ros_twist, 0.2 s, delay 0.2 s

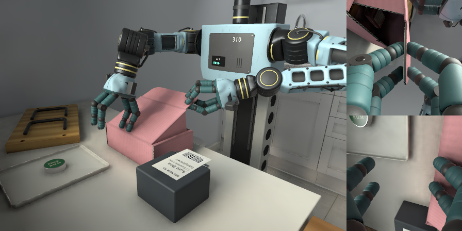R 633 -16 114, 36 0 -93, -93 1 -36, 70, tips 19 -43 131, 19 43 131, -19 42 131, -19 -43 131. L 424 77 156, 54 -79 -29, 36 -9 93, 0, tips 19 8 130, 19 -5 130, -19 -3 130, -19 10 131. Base. Camera 936 524 348, -66 -67 -33, -71 70 0

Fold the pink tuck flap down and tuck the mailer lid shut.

right_twist: {linear: {x: 0.007, y: -0.001, z: 0.003}, angular: {x: 0.00, y: 0.00, z: 0.00}}
right_gripper: {position: 0.070}
right_thumb: {thumb_x: 0.000, thumb_y: 0.000, thumb_z: 0.000}
right_index: {index_x: 0.000, index_y: 0.000, index_z: 0.000}
right_middle: {middle_x: 0.000, middle_y: 0.000, middle_z: 0.000}
right_ring: {ring_x: 0.000, ring_y: 0.000, ring_z: 0.000}
left_twist: {linear: {x: 0.028, y: -0.001, z: 0.029}, angular: {x: 0.02, y: -0.48, z: 0.00}}
left_gripper: {position: 0.000}
left_thumb: {thumb_x: 0.000, thumb_y: 0.000, thumb_z: 0.000}
left_index: {index_x: 0.000, index_y: 0.000, index_z: 0.000}
left_middle: {middle_x: 0.000, middle_y: 0.000, middle_z: 0.000}
left_ring: {ring_x: 0.000, ring_y: 0.000, ring_z: 0.000}
cmd_vel: {linear: {x: 0.000, y: 0.000}, angular: {z: 0.00}}
